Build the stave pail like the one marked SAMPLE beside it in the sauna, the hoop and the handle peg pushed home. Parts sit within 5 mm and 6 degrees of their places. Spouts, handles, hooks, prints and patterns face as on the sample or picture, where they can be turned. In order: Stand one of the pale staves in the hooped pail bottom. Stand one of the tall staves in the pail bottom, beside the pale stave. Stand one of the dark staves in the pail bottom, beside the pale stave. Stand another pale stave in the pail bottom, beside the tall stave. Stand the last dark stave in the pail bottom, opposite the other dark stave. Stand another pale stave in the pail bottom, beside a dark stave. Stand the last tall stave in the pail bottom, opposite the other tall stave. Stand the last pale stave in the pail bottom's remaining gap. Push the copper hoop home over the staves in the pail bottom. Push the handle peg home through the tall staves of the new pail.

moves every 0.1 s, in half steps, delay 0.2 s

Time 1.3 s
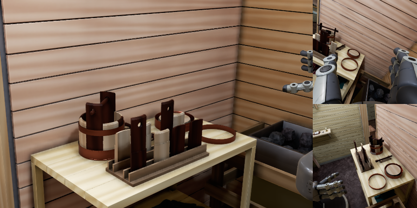C518 R623586599420507559553464576152t500408676i530590678m500590678r470590678e656493517

hold
B504500500
B516500500
B530500500
B543500500
B552500500
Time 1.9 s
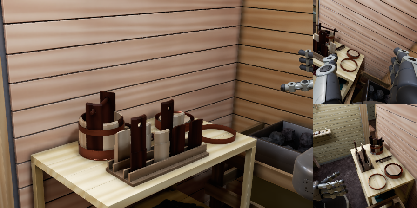C518 R620585601420507560554464576152t500408676i530590678m500590678r470590678e654493519

B556500500
B556500500
B551500500
B542500500
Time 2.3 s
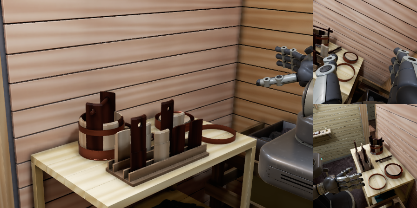C518 R602586618420507559553464576152t500408676i530590678m500590678r470590678e638493534

B530500500
B516500500
hold
hold
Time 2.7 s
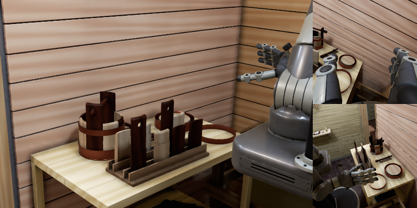C518 R590586630420507559553464576152t500408676i530590678m500590678r470590678e624493547

hold
hold
hold
hold
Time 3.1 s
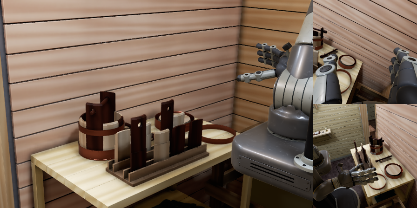C518 R590586630420507559553464576152t500408676i530590678m500590678r470590678e624493548

hold
hold
R486498499498500488500t500505500i500495500m500495500r500495500
R471496495494498477500t500512500i500488500m500488500r500488500
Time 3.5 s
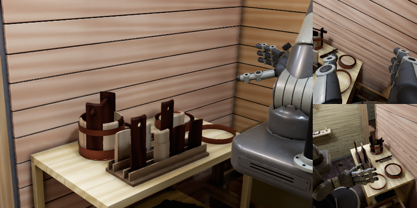C518 R590586630420507559553464576152t500408676i530590678m500590678r470590678e624493548

R460494493492498469500i500489500m500489500r500489500
R458496493492496467500t500510499i500490499m500490499r500490499
R457496496490494465500t500508499i500490499m500490499r500490499
R456496494489494463500t500507500i500489500m500489500r500489500
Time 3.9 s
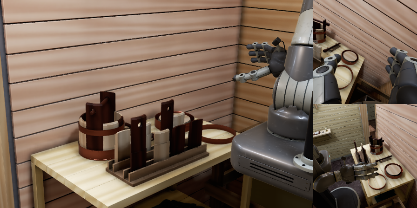C518 R583585629422524557545458579136t500419676i530578679m500578679r470578679e615488541

R454496492492494465500t500506500i500488500m500488500r500488500
R453496490492494465500t500507500i500488500m500488500r500488500
R451496489492492465500t500507500i500488500m500488500r500488500
R449496487492490465500t500508499i500488500m500488500r500488500
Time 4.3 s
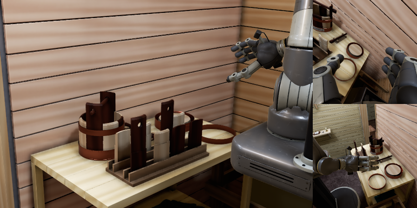C518 R573585627428548551529454584115t500427676i530565678m500565678r470565678e602482528

R446498483492490465500t500509499i500488500m500488500r500488500
R446500481492488467500t500510500i500488500m500488500r500488500
R441502476494486467500t500510500i500488500m500488500r500488500
R438502473494486467500t500511500i500488500m500488500r500488500
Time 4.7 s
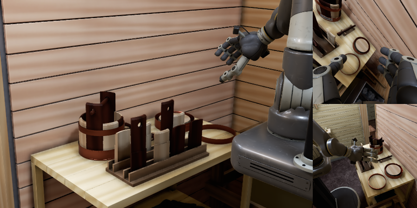C518 R562585624441569542510454588091t500436676i530550678m500550678r470550678e594480516

R435502465494486467500t500511500i500488500m500488500r500488500
R432504462496486468500t500511500i500488500m500488500r500488500
R432504460499484470500t500512500i500488500m500488500r500488500
R433506455499484472500t500512500i500495500m500495500r500495500
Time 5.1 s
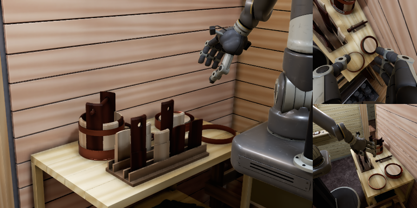C518 R548586617456583533489458590065t500447676i530536678m500536678r470536678e591479510

R434508451497484474500t500512500i500495500m500495500r500495500
R434510449500484476500t500512500
R436510449500484480500t500512500
R437510446501484482500t500503499i500498499m500498499r500498499
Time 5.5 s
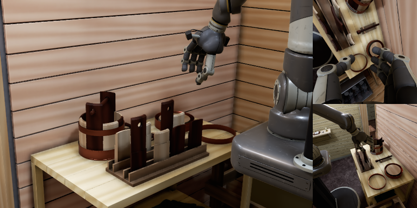C518 R533588606471592528469463588044t500461676i530527678m500527678r470527678e588479506

R439510446501484482500t500511496i500493498m500493498r500493498
R437510446500484480500t500502500i500499500m500499500r500499500
R437510446500484480500t500510498i500497499m500497499r500497499
R438512448499484482500t500499502i500503501m500503501r500503501
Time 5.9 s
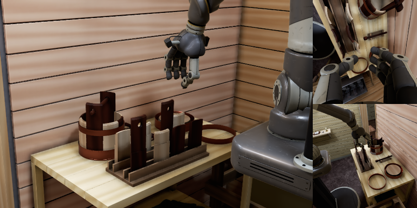C518 R520590594482595526453468583029t500471674i530523677m500523677r470523677e587479507

R440512448499484482500t500503500i500499500m500499500r500499500
R440516450499484482500t500498501i500503501m500503501r500503501e487508572
R445526455499486484500t500499501e481514583
R452536462499488486500
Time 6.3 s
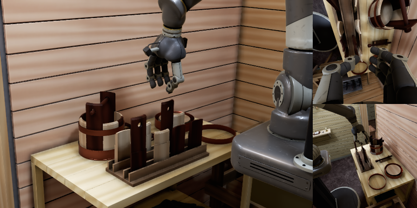C518 R506593582494597524439477576026t500473675i530523677m500523677r470523677e585480516

R459544467498488488500
R469550475498490490500
R478552482499492492500
R485554486499494494500
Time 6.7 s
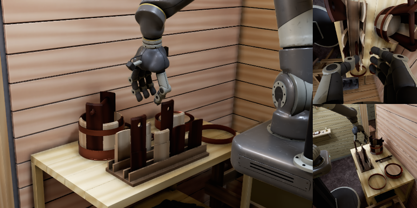C518 R496602574502597523430485570030t500472676i530525678m500525678r470525678e578484534

R486552490499494496500
R488548492499496496500
R495528495
hold
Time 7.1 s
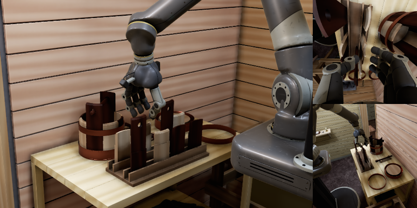C518 R492614571506597523426489567030t500472676i530525678m500525678r470525678e570489544

hold
hold
R498500500
hold
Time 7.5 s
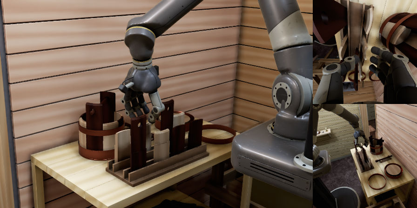C518 R492616571506597523426489567030t500472676i530525678m500525678r470525678e568491546

hold
hold
R500522502t500501500
R501542504t500508497i500496499m500496499r500496499
R498548502t500504500i500497500m500497500r500497500e481522530
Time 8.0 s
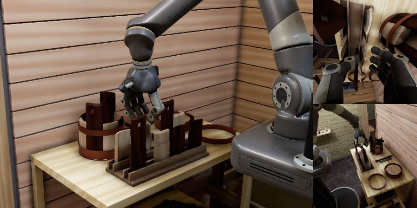C518 R492616571506597523426489567030t500472676i530525678m500525678r470525678e568491546

R500544500t500507498i500497499m500497499r500497499
R502526500500500500500t500515495i500492498m500492498r500492498
Rt500502500i500499500m500499500r500499500
Rt500508497i500495499m500495499r500495499
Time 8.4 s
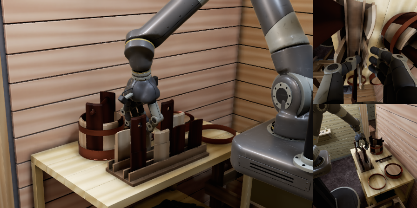C518 R492624571506597522426489567023t500477675i530523678m500523678r470523678e564495552

R500500500t500498502i500501501m500501501r500501501
Rt500510497i500495499m500495499r500495499
Rt500518492i500490497m500490497r500490497
Rt500521490i500488496m500488496r500488496
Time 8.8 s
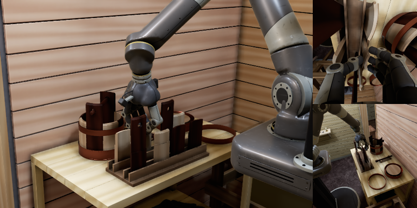C518 R492627571506597523426489567010t500484673i530518677m500518677r470518677e563496552

Rt500520490i500486495m500490496r500486495
Ri500486495m500490497
hold
Rt500520490i500486495
hold
R500494500
R500470500
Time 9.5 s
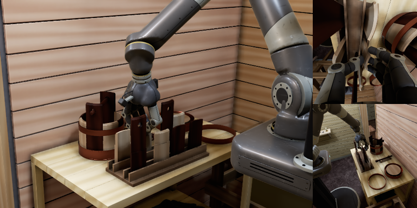C518 R492627571506597523426489567003t500488673i530517677m500514676r470517677e563496552

R501444504
R506426513500496500500
R513420524498492500500
R522422545498490500500
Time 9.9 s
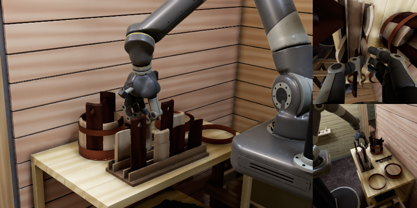C518 R492618572506597523426489566003t500488673i530517677m500514676r470517677e566493549

R533428561498486498500
R542444574498480498500e546486485
R546460583500478500500e542492496
R549478589500478500500
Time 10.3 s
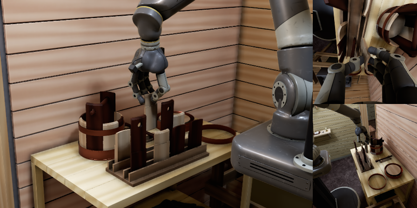C518 R498601583504598522420490558003t500488673i530517677m500514676r470517677e576487541

R549490591498476500500
R549498593498474500500
R552500594500476500500
R551500590502476502500
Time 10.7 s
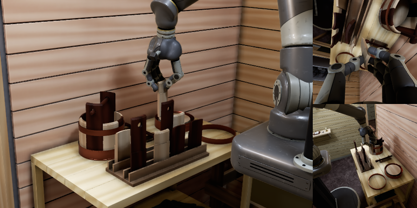C518 R508597602499598521410490543003t500488673i530517677m500514676r470517677e585486542

R551502590502476502500e538518540
R551508590502476502500
R549514591502476502500
R549522589502476500500
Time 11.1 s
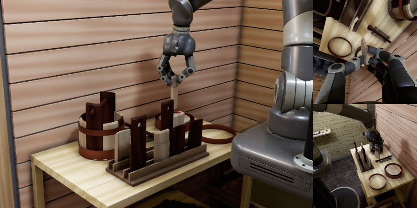C518 R520597623494598521404489525003t500488673i530517677m500514676r470517677e592489550

R546530587502476500500
R546538585502478502500
R546544583502480502500
R542546576504480501500e534550555
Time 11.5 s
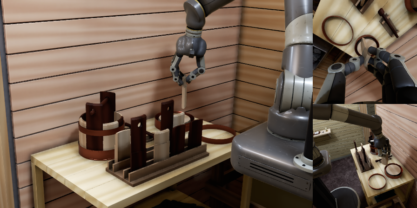C518 R530603643490598520401488507003t500488673i530517677m500514676r470517677e600496562

R536550563504482501500
R521550537502490502500
R506546513
R498526500
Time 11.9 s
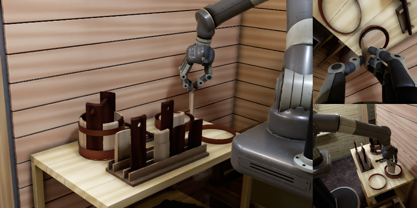C518 R539614658486597519401487493003t500488673i530517677m500514676r470517677e607507574

R500508498
hold
hold
hold
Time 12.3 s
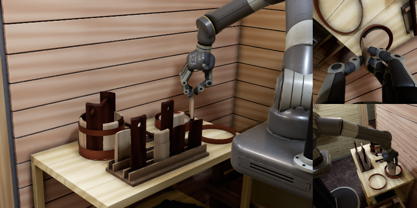C518 R539619659486597519401487492003t500488673i530517677m500514676r470517677e607510577

R498500500
R496504501
R498506500500500502500
R502508500
R506508499
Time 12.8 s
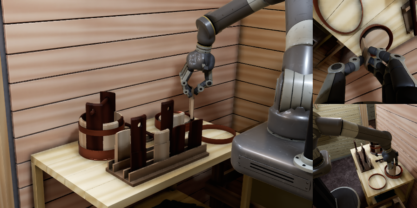C518 R539620659486597520401487492003t500488673i530517677m500514676r470517677e607511577

R506510501
R502510502
R500510500
R498510498
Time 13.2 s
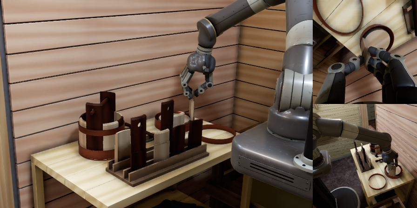C518 R540622659485597520401486492003t500488673i530517677m500514676r470517677e608511578

R498510498
R500510500
R500510500
R500510500
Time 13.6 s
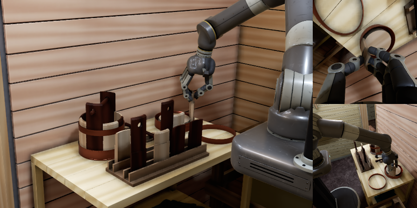C518 R540624659485597520401486492003t500488673i530517677m500514676r470517677e607512579

R500512500
R500512500t500519491i500485495m500490496
R500510500
R500508498
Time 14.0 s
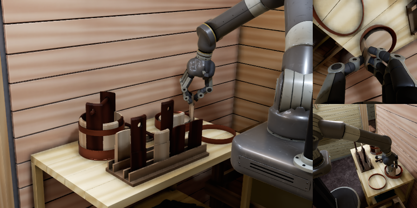C518 R540627659485597520401486492003t500488673i530517677m500514676r470517677e607513580

hold
R500502500
hold
hold
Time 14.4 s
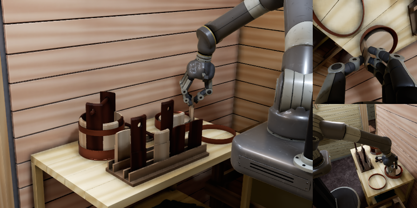C518 R540628659485597520401486492003t500487673i530516677m500514676r470517677e607514580

R494500491
R490500479
R489500475
R489502475
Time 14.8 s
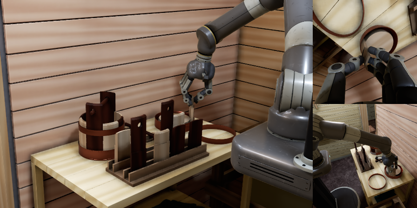C518 R539628659485597520401486492003t500488673i530516677m500514676r470517677e607513580

R487502476
R487502476
R487502474498498500500i500485493m500489495r500490496
R487502474
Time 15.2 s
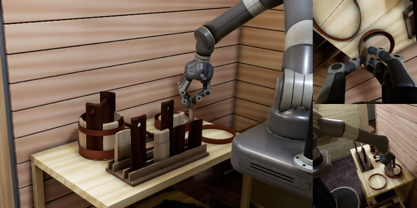C518 R537628654485597520401486492003t500488673i530517678m500514676r470515676e606511578

R487502476e499496496
R486502476r500493498e500496498
R487502476e497494494
R487502476e495494495
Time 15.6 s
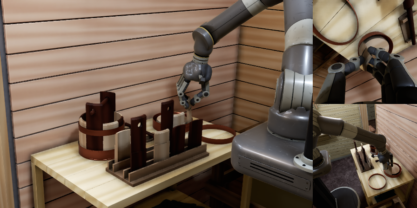C518 R535628649485597520401486492003t500488673i530516677m500514676r470513675e605509576

R491502483
hold
hold
Ri500487495m500487494r500494498
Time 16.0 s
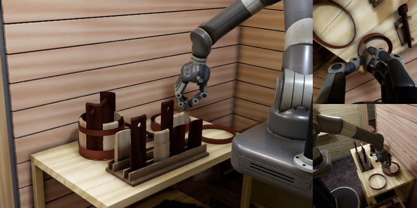C518 R533628645485597520401486492003t500488673i530515677m500515677r470512676e604507575

hold
hold
R501502504494498503500
R504504509489498506500
R506504513487498508500
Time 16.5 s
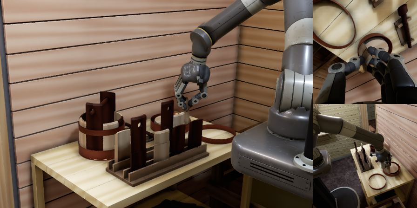C518 R533628645485597519401486492003t500488673i530515677m500515677r470512676e604507575

R506504513489496508500
R506504513489496508500
R506504511489498508500
R506504509
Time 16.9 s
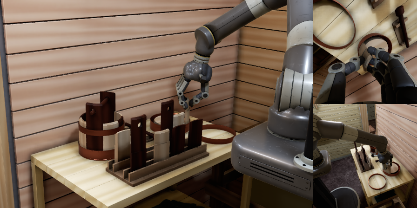C518 R534628647480597512402481492003t500488673i530515677m500515677r470513676e609512578

hold
hold
Rt500514493i500490496m500489495r500495498
R502502500498500500500t500505498i500497499m500496499r500498500
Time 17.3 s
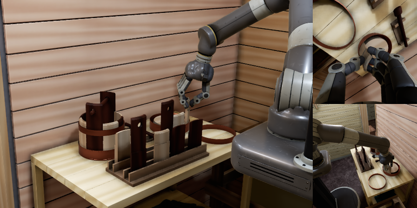C518 R535629648476597507403477492003t500489673i530515677m500515676r470513676e612516581

Rt500499500i500501500m500501500r500501500
R500502500t500498500i500502500m500502500r500502500
Rt500497500i500503500m500503500r500503500
Rt500496500i500504500m500504500r500504500
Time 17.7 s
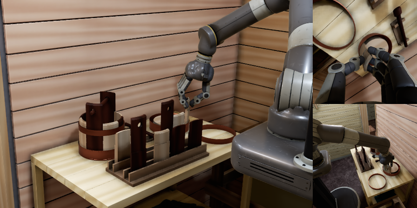C518 R535629648476597507403477492006t500487673i530516677m500517677r470514677e612516581

Rt500490502i500507501m500507501r500507501
Rt500490502m500505501r500507501
Rt500491502
hold
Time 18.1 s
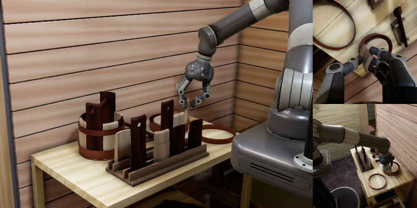C518 R535629648476597507403477492018t500481674i530522677m500522677r470520677e612516581

Rm500501500r500502500
Rt500498501
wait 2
R500474500t500498500i500502500m500501500r500501500
R499446496500500498500
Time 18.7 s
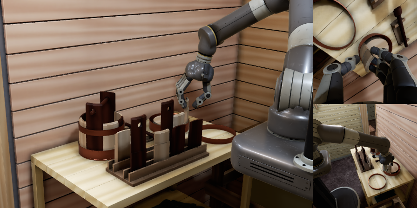C518 R535629648476597507403477492027t500474676i530524678m500524678r470524678e612516581

R495430483501506496500
R486426468503512495500
R480428449503518493500
R476430433502522489500e467436431
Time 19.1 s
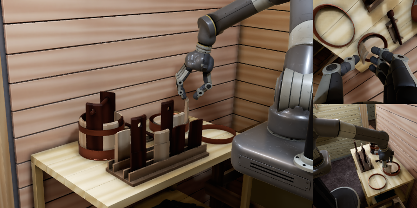C518 R534617646478597508402479495029t500472676i530526678m500525678r470525678e611510576

R470438422504526489500
R469446418506528489500
R468460412508530488500
R465474409508532488500
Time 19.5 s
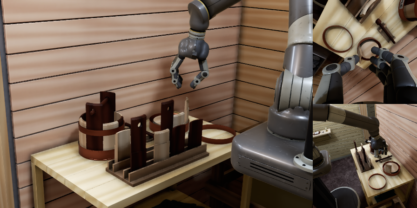C518 R529602631487598515402485512030t500472676i530526678m500525678r470525678e604496560

R465486409508532488500
R465496409510532490500
R465506409511530492500
R467510408513530492500e468494471
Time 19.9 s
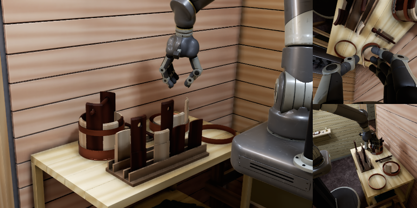C518 R521597611500597524407492535030t500472676i530526678m500525678r470525678e592486542

R467514408513532492500e469498487
R467516410513532494500e465502498
R469518420513526496500
R474516438511520496500
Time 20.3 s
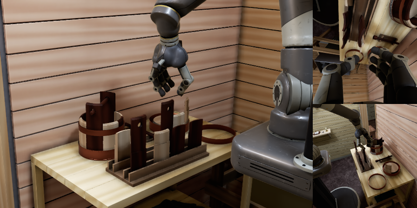C518 R515599593511594531416492553030t500472676i530526678m500525678r470525678e584483534

R488510466506512497500
hold
R502500500
hold
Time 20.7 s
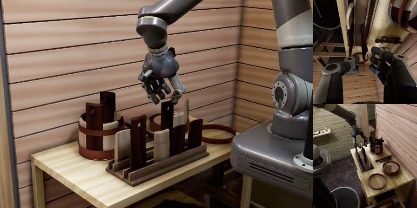C518 R510602579520591537425490565030t500472676i530526678m500525678r470525678e577485535

hold
hold
hold
R502518502
R502538502t500504500i500496500m500496500r500497500
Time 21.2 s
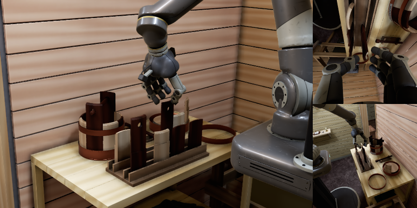C518 R510602579520591537425490565030t500472676i530526678m500525678r470525678e577485535

R502544502500502500500t500503499i500499500m500499500r500499500
R500542500t500512496i500494498m500494498r500494498
R500542500t500503499i500499500m500499500r500499500
R500540500t500511497i500494499m500494499r500495499
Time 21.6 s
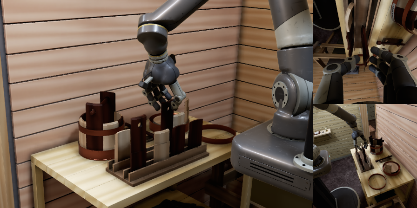C518 R511609580520591536425490566026t500474676i530524678m500523678r470524678e575487540

R500524500t500497502i500499501m500500501r500500501
Rt500504500i500498500m500498500r500498500
Rt500495502i500501501m500502501r500501501
Rt500500502i500497501m500497501r500498501
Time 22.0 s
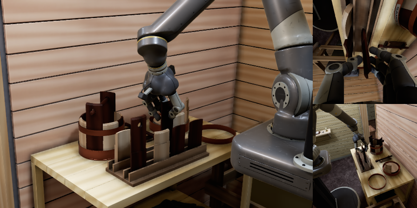C518 R511617580520591536425490566014t500482673i530520677m500519677r470520677e571489545

Rt500501502i500496501m500496501r500497501
Rt500503501i500495500m500495500r500496500
Rt500505500i500494500m500494500r500495500
Rt500505500i500494500m500494500r500495500
